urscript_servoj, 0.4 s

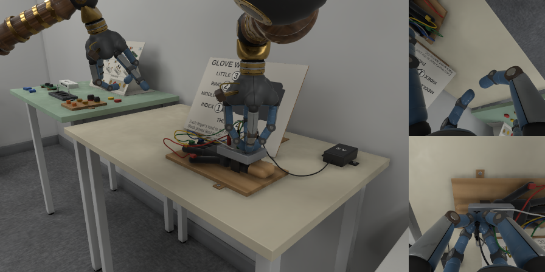R joints 45 57 -95 88 56 -85 2, 685 -200 91, 0 0 -100, 71 70 0, 5, tips 0 -11 178, 12 0 178, 0 14 178, -13 -1 178. L joints 77 37 -97 126 27 -99 37, 589 254 196, 34 0 -94, -94 0 -34, 21, tips 0 21 163, 146 0 158, 0 -21 163, -146 0 157. Torso joints 504. Base. Camera 89 -667 373, 65 69 -33, 73 -69 0
servoj([0.7825, 0.9862, -1.6503, 1.5423, 0.9832, -1.4818, 0.0276]) # right
rq_move(248) # right
set_thumb([0.000, -0.011, 0.178]) # right
set_index([0.012, 0.000, 0.178]) # right
set_middle([0.000, 0.014, 0.178]) # right
set_ring([-0.013, -0.001, 0.178]) # right
servoj([1.3493, 0.6376, -1.6919, 2.2028, 0.4770, -1.7229, 0.6444]) # left
rq_move(227) # left
set_thumb([0.000, 0.021, 0.163]) # left
set_index([0.146, 0.000, 0.158]) # left
set_middle([0.000, -0.021, 0.163]) # left
set_ring([-0.146, 0.000, 0.157]) # left
set_torso([0.504])
set_base([0.000, 0.000, 0.0000])

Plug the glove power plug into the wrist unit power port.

servoj([0.7844, 0.9830, -1.6478, 1.5428, 0.9795, -1.4823, 0.0245]) # right
rq_move(255) # right
set_thumb([0.000, 0.006, 0.166]) # right
set_index([-0.015, 0.000, 0.160]) # right
set_middle([0.000, -0.015, 0.159]) # right
set_ring([0.015, 0.000, 0.159]) # right
servoj([1.3447, 0.6384, -1.6870, 2.2016, 0.4791, -1.7251, 0.6448]) # left
set_thumb([0.000, 0.020, 0.163]) # left
set_index([0.145, 0.000, 0.158]) # left
set_torso([0.503])
set_base([0.000, 0.000, -0.0003])
